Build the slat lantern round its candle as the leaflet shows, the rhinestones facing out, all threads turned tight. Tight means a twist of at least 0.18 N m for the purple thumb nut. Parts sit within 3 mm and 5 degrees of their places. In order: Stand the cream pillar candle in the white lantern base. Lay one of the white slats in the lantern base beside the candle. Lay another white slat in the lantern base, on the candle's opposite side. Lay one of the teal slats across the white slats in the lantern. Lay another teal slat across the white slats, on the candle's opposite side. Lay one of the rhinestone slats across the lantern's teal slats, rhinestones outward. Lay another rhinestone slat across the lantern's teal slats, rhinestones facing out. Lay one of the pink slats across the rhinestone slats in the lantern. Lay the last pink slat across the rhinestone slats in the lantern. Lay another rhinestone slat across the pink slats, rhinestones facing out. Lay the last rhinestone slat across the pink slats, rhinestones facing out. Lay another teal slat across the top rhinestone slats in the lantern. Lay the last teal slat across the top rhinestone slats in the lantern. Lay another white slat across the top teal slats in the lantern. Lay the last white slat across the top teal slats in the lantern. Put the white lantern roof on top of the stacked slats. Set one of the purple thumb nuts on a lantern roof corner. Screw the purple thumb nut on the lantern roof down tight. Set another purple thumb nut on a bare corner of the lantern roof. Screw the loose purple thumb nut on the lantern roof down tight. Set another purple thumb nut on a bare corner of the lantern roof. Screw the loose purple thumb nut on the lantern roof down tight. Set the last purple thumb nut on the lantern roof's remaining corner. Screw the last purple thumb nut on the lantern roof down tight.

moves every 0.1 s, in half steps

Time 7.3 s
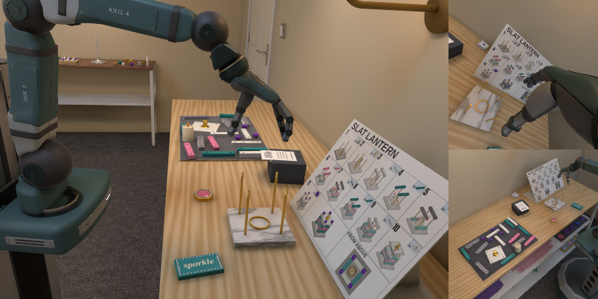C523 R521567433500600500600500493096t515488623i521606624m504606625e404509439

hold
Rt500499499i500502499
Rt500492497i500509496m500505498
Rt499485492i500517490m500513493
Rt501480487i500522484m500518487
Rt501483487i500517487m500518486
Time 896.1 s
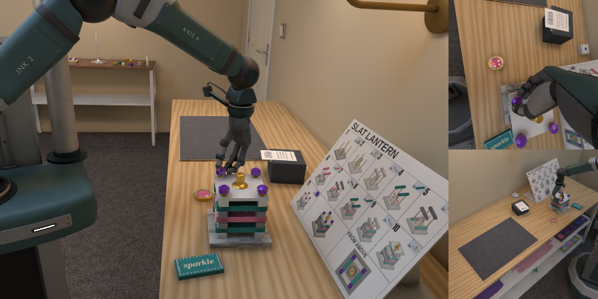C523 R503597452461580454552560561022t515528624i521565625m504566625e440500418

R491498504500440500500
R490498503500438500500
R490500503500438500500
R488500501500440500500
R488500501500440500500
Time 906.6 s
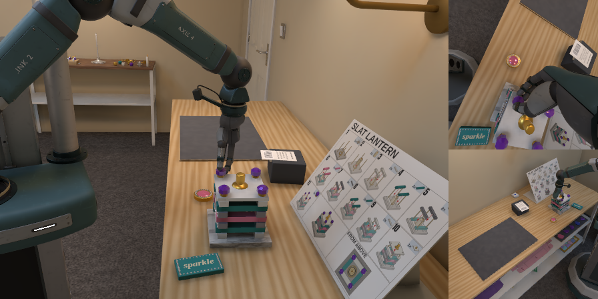C523 R502598452479580443527560575015t515532624i522562625m504562626e439500420

R510502493500574500500
R507504493500562500500
R507504490500564500500
R508502487500586500500
R508502484500608500500
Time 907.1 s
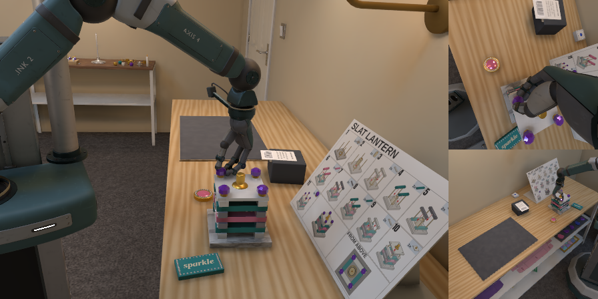C523 R504598451448579469568561541015t515532624i522561625m504562626e441500417

R504502482500618497500
R502502482500610497500
R499502488500570500500t502505499
Rt503506499i499497500m500496498
R499502498
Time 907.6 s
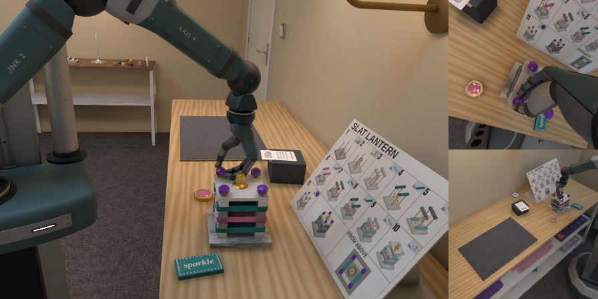C523 R504598450441580512578560484015t515531624i522561625m504562626e439498413

hold
Rt502505498i500498499m500497498
R500500500t501502500i500499500m500499500
R500498500500498500500t500499500i500501500m500501500
R503496500500492500500t500497500i500503500m500503500
R504494502500482500500t500497500
R502496506500466500500t500498500m500503500
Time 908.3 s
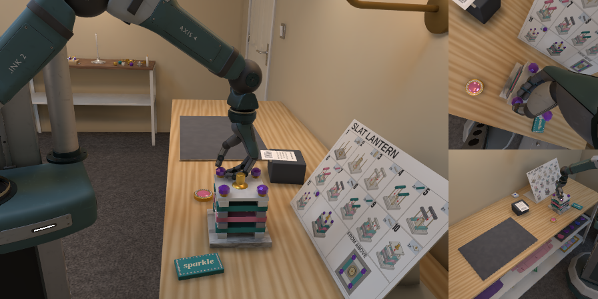C523 R505597450440580508579560489020t515529624i521563625m504564626e440498413

R499498508500448500500i500501500
R498500511500440500500i500501500
R498500511500440500500m500500499
R497500510500440500500
R494500509500438500500
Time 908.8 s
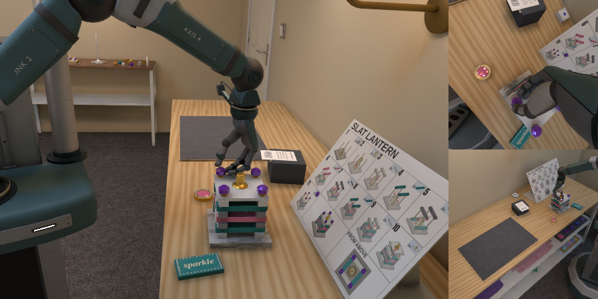C523 R504597451444580477574560531022t515528624i522565625m504566625e441500416

R491500509500438500500
R491500509500438500500
R491500509500438500500
R492498506500438500500
R491498504500440500500
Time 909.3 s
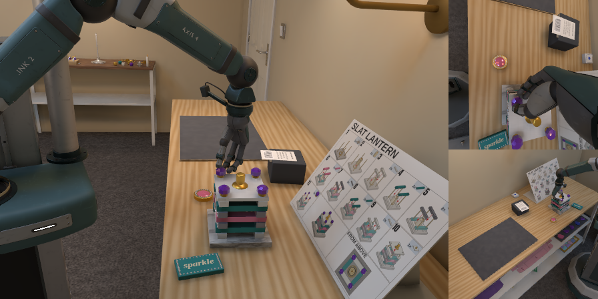C523 R503597452467580450544560567022t515528624i522565625m504566625e440500419

R490500503500440500500
R490500503500438500500i500501500
R488500501500438500500
R488500501500440500500
R487500499500440500500
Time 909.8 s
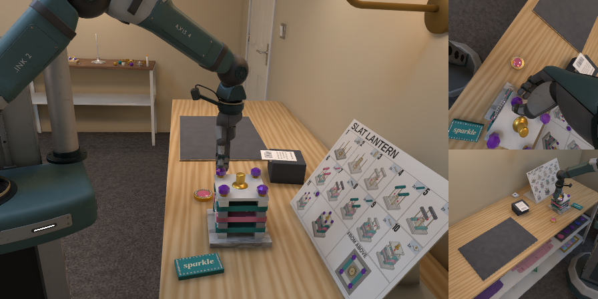C523 R502597453500580440501560580022t515528624i522566625m504566625e437498420

R489500498500440500500
R489498495500442500500
R491498494500442500500
R491500494500438500500
R489500491500418500500
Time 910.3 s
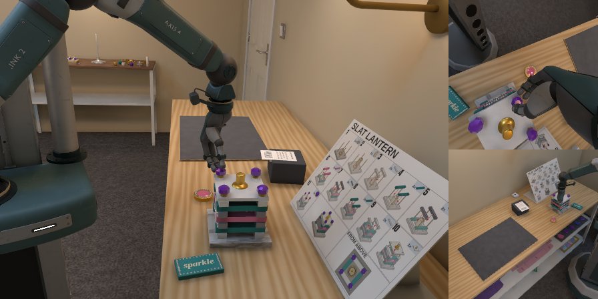C523 R500597452532580449458560568022t515528624i522566625m504566625e433495419

R488500486500398500500
R490500483500390500500
R493500480498390501500
R498500480498390501500
R500500483500400500500
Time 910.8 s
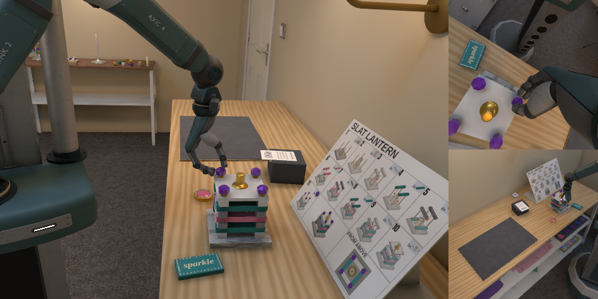C523 R499597449560580499420560501022t515528624i522566625m504566625e427490414

R500500490500438500500
hold
R500500500500496500500
hold
hold
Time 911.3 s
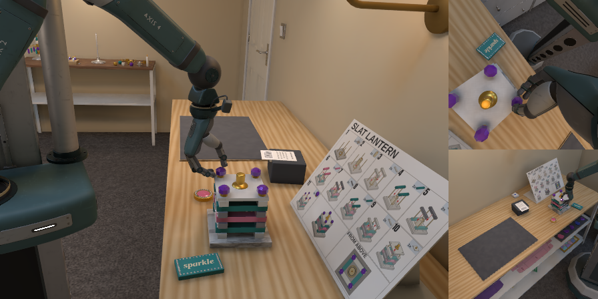C523 R499597449558580516423561479022t515528624i522566625m504566625e426489413

R503502500t500505500i500496500m500496500
R507506503
R506506501t500505500i500496500m500496500
R504504499500502500500t500500499i499500500m501500500
R503504500500504500500t500504499i499498500m501499500
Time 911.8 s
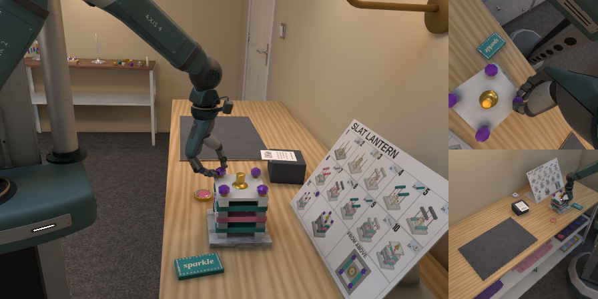C523 R500597449558580516423560480017t515531624i521562625m504563625e427489413

R501504502500508500500t501506498i499497499m500498499
R501502504500522500500m500498499
R502502506500540500500i500497499
R503504510500568500500
R503504515500592500500
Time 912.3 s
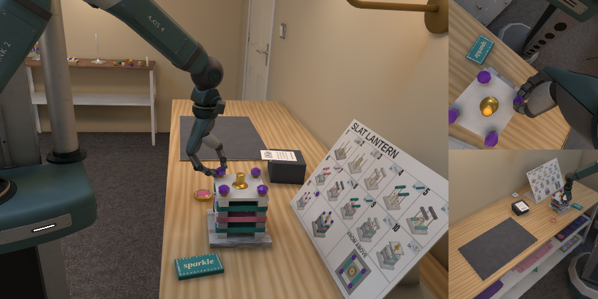C523 R500598449560580497420560504016t514532624i521562625m504564625e428491415

R506502515500606500500
R509502516500610500500
R512504514500612500500
R514504510500612500500
R517502507500614500500
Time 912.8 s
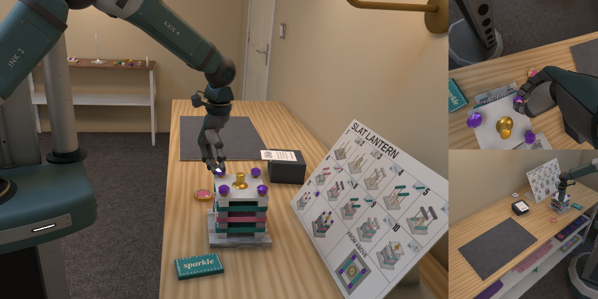C523 R501598451529580447460560569016t515532624i521562625m504564625e434496419

R518502504500616500500
R519502499500618497500
R519502496500616497500
R515502494500596500500
R511502492500574500500
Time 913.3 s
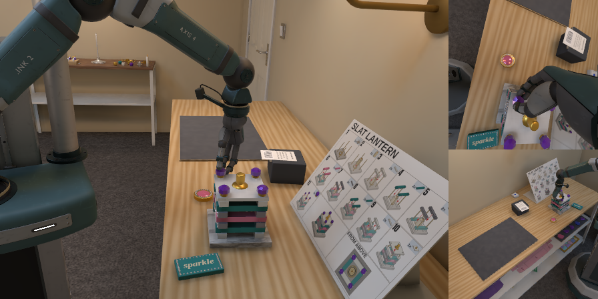C523 R503598452471580447538561570016t515532624i521563625m504564625e440500419

R507502493502564499500
R506502491502564499500
R508502487500584500500
R508502484500608500500
R506502481500618500500
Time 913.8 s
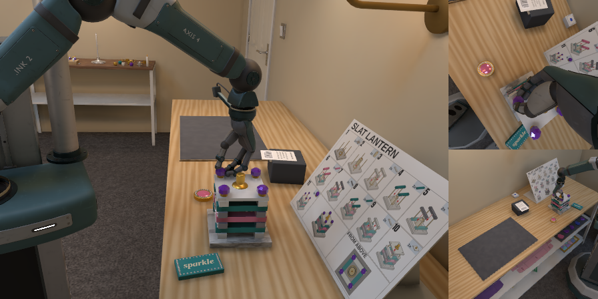C523 R504598451443580481576560525016t515532624i521562625m504564625e441500416

R502502482500610500500
R499502488500570500500
hold
R499502498500504500500
hold
Rt501503499
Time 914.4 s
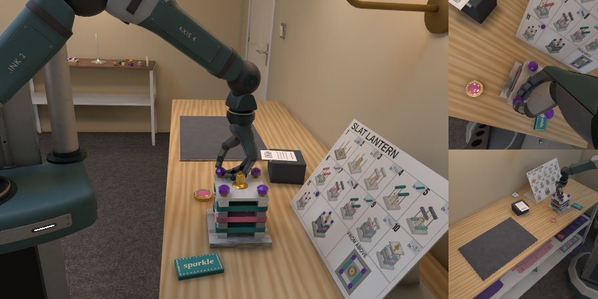C523 R504598450441580512578560484016t515532624i521562625m504564625e439498413

R500500500t500501500i500499500m500499500
R503496500500496500500t500499500i500501500m500501500
R503494500500490500500t500499500i500502500m500502500
R504494502500484500500m500501500
R502496506500466500500t500499500i500502500m500501500
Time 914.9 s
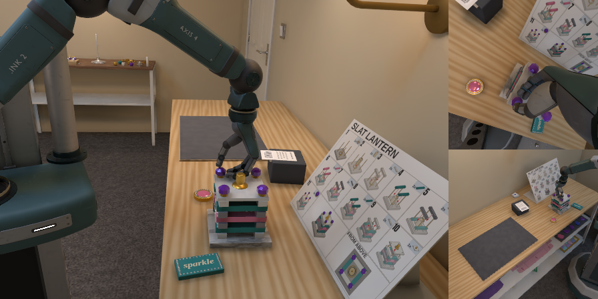C523 R505597450440580506579560491019t515531624i521564625m504565625e440498413

R500498510500448500500t500498500
R498500511500440500500
R497500510500440500500
R495500511502440499500
R494500509500438500500
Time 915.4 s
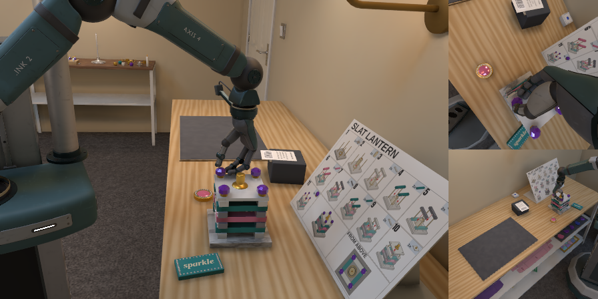C523 R504597452446580474572560535021t515529624i521565625m504565625e441500416

R493500507500438500500
R493500507500438500500
R491500509500438500500
R490500507500438500500
R491500504500438500500
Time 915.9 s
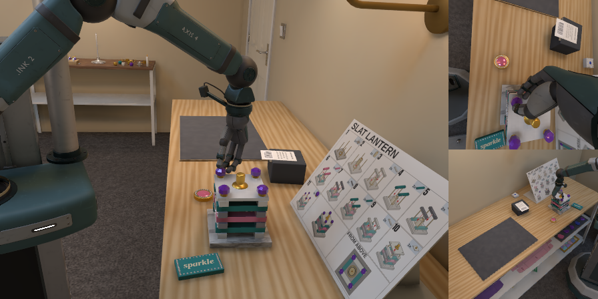C523 R503597453470580448540560569021t515529624i521565625m504565625e440500419

R490498503500440500500
R490500503500440500500
R488500501500440500500
R488500501500440500500
R487498499500440500500
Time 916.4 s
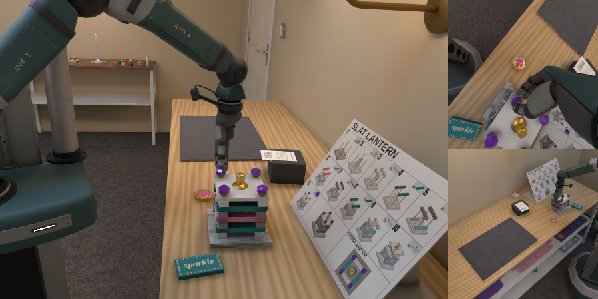C523 R502597453499580440501560580021t515529624i521565625m504565625e437498420

R489500498500440500500
R489500495500440500500
R491498494500440500500
R491500494498438501500
R489500491498418501500
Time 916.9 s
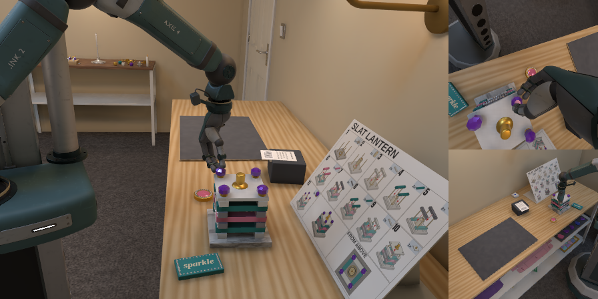C523 R500597452536580452453560564021t515529624i521565625m504565625e433495419

R488500486500398500500
R490498483500390500500
R493500480500390500500
R498500480500390500500
R500500483500400500500
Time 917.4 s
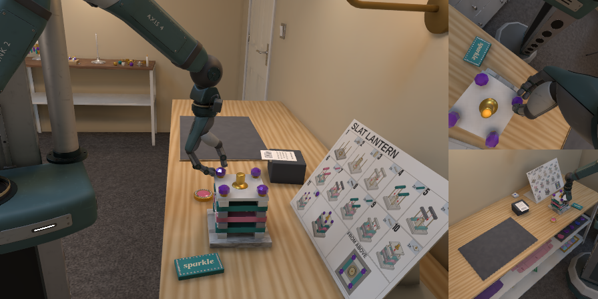C523 R499597449560580505421560494021t515529624i521565625m504565625e427490414

R500500490500438500500
R500500497498478501500
hold
R500500500500500500500
hold
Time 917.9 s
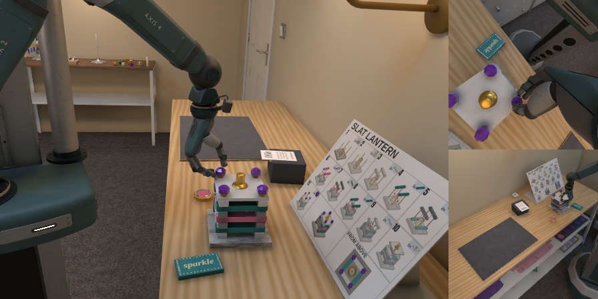C523 R499597449558580516423560479021t515529624i521565625m504565625e426489413

Rt500504500i500496500m500495500
R503504500
R507506500i500495500m500495500
R506506501t500503501i500495500
R506504501500502500500t501500500i500499500m500499500
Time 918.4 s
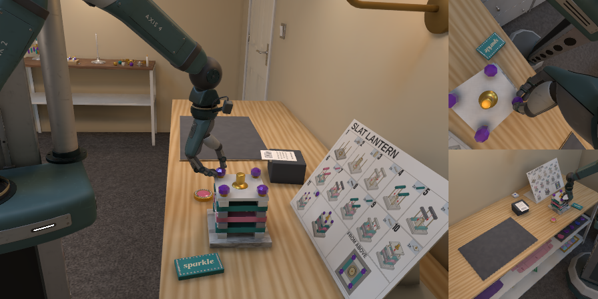C523 R500597449558580515423560479014t515532625i522560626m504561625e427489413

R506504501500504500500t501504499i499498499m500498499
R506504501500508500500i499497498
R505504504500522500500
R505504507500540500500
R505504511502568499500t501504499
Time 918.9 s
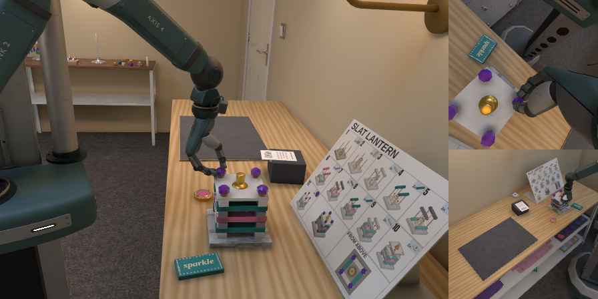C523 R500597449560580502420560497013t514533624i521560625m504562625e427490414

R508504514500592497500
R509504516500606500500
R512504514500610500500
R515504511500612500500
R516504508500614500500
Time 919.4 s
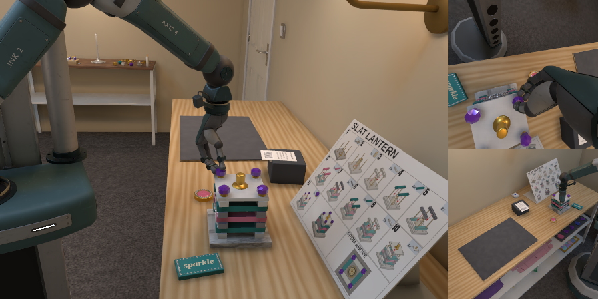C523 R500597451535580451453560565013t515533624i521561625m504562625e432495419

R518504504502614499500
R520504500502616499500
R519504496500618500500
R520504493500616500500
R514504492500596500500
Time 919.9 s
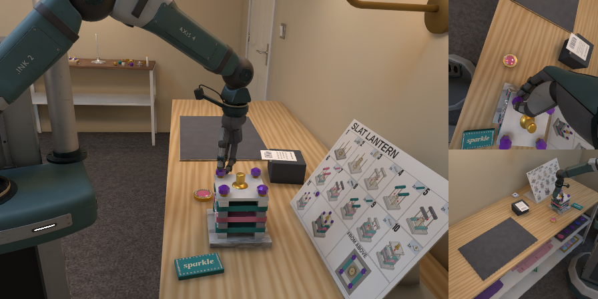C523 R503598452475580445533560572013t515533624i521561625m504562625e439500420

R510502490500574500500
R506502491500564500500
R505502489500566500500
R507502485500584500500
R506502484500606500500
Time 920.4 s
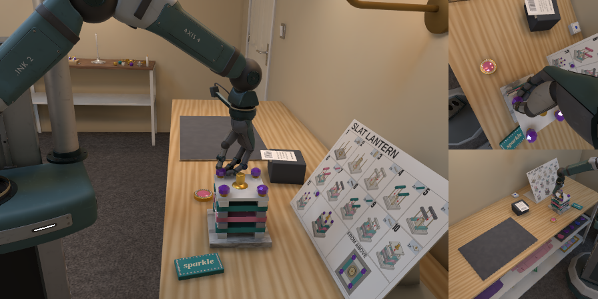C523 R504598451445580474572560534013t515533624i521560625m504562625e441500417

R503502480500618500500
R500502480500612500500
R496502488500570500500
R497502495500526500500
hold
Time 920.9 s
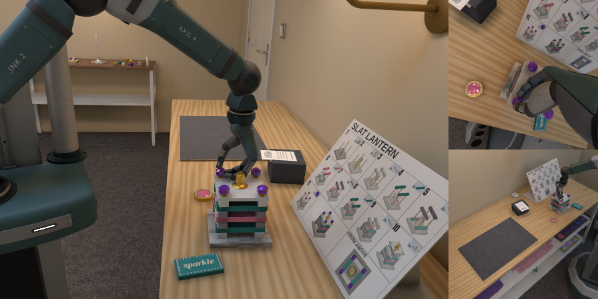C523 R504598450441580512578560484013t515533624i521560625m504562625e439498413

hold
R498500501t500503499i500499500
R500498500500496500500t500501500m500499500
R501496502500490500500t500499500i500501500m500501500
R502494503500484500500t500497500i500503500m500503500
R502496506500468500500
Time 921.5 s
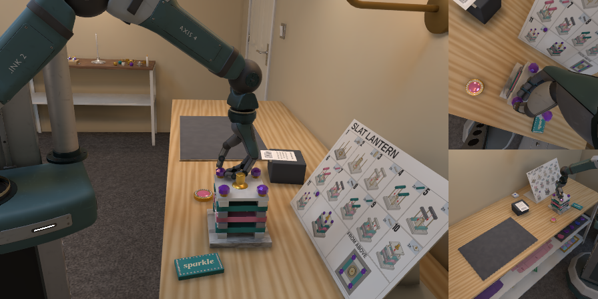C523 R505597450440580508579560489015t515532624i521561625m504563625e440498414

R500500507500450500500t500497500m500503500
R500500510500442500500i500501500
R498500511500440500500i500501500
R495498511500440500500t501499500i500501500
R494500509500440500500t501499501
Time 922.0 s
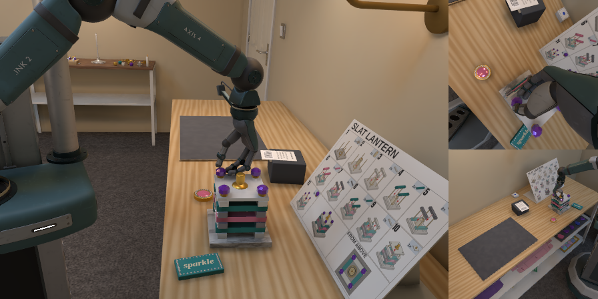C523 R504597451444580477574560530020t515529624i521564625m504565625e441500416

R493500507500440500500
R493500507500440500500i500501500
R491500509500440500500
R490500507500440500500
R491498504500440500500
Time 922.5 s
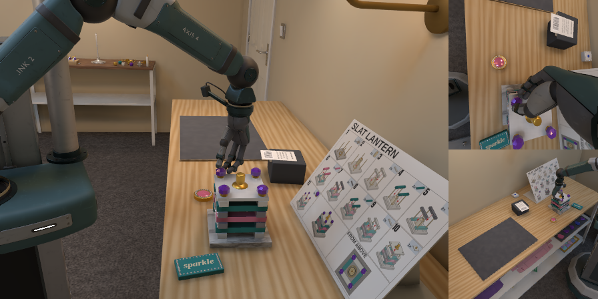C523 R503597452465580451546560565022t515529625i521565625m504566625e440501419

R490498503500440500500
R490500503500440500500
R488500501500442500500
R488500501500442500500
R488500501500436500500
